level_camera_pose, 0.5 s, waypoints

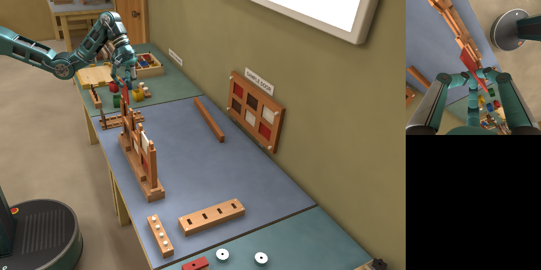R -284 598 1201, -7 100 0, -82 -5 57, 1, tips 0 -6 149, 12 7 152, -6 3 150. Base. Camera 939, 2 57 82, 100 -4 0
R429649550493600500418495557001t500500500i500500500m500500500 B500500500

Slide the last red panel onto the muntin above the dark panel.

R430651551493600500418495557024t500519487i467481473m527484475
